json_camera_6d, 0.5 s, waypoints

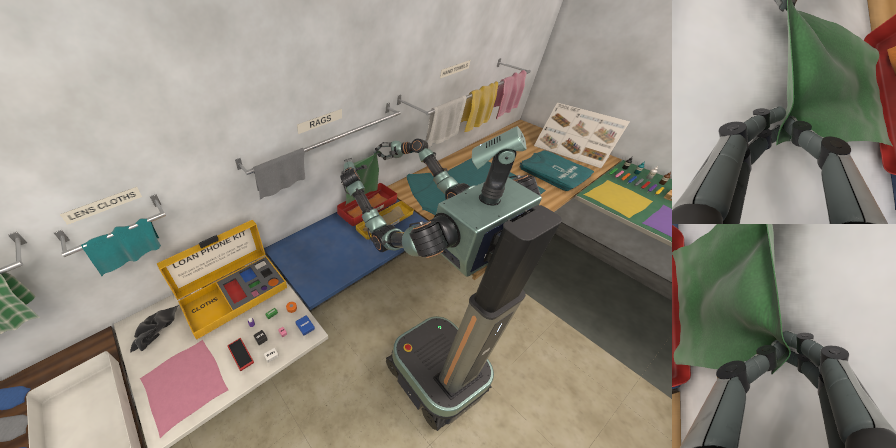R 223 -385 1828, -82 0 57, -27 -88 -38, 0, tips 0 -6 146, 12 4 147, -12 5 148. L 71 -299 1747, 3 -40 92, 27 89 38, 0, tips 0 7 147, 12 -6 148, -12 -4 148. Base. Camera 2072, -3 -73 -69
{"right": {"position": [0.223, -0.385, 1.828], "rotation": [-0.507, 0.466, -0.725, -0.270, -0.885, -0.379], "gripper": 0.000, "thumb": [0.000, -0.006, 0.146], "index": [0.012, 0.004, 0.147], "middle": [-0.012, 0.005, 0.148]}, "left": {"position": [0.071, -0.299, 1.747], "rotation": [0.963, -0.234, -0.134, 0.268, 0.885, 0.380], "gripper": 0.000, "thumb": [0.000, 0.007, 0.147], "index": [0.012, -0.006, 0.148], "middle": [-0.012, -0.004, 0.148]}, "base": [0.000, 0.000, 0.000]}

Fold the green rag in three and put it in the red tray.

{"right": {"position": [0.225, -0.368, 1.842], "rotation": [-0.511, 0.464, -0.723, -0.269, -0.886, -0.379], "gripper": 0.000, "thumb": [0.000, 0.007, 0.140], "index": [0.012, -0.005, 0.143], "middle": [-0.012, -0.006, 0.142]}, "left": {"position": [0.074, -0.282, 1.760], "rotation": [0.963, -0.234, -0.134, 0.268, 0.885, 0.380], "gripper": 0.001, "thumb": [0.000, -0.009, 0.140], "index": [0.012, 0.008, 0.142], "middle": [-0.012, 0.006, 0.143]}, "base": [0.000, 0.001, 0.000]}
